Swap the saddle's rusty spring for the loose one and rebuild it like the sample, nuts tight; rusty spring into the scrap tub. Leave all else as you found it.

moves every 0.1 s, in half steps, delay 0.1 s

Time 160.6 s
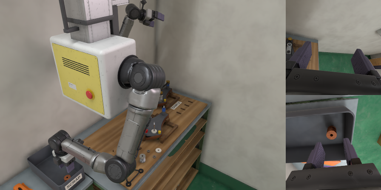C530 R408714435500600500586500450046e482672400 L525571597583539540556451433094e448625572

R611504540e588518506
R611506540e592514508
R611510540e590510508
R609510538e588504506
R609512538e588500506
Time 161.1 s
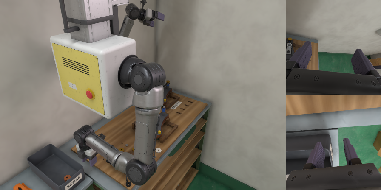C530 R435715445500600500586500450046e503675400 L525571597583539540556451433094e448625572

R609512540e586496507
R609514540e586492507
R609514540e584488507
R609514540e582484507
R611512540e582482507
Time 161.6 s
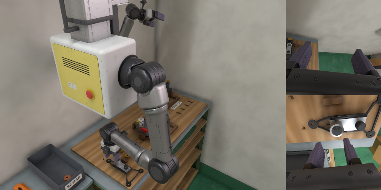C530 R463718455500600500586500450046e525674402 L525571597583539540556451433094e448625572

R609512538e580478508
R607512538
R597512536
R584510531
R561508521
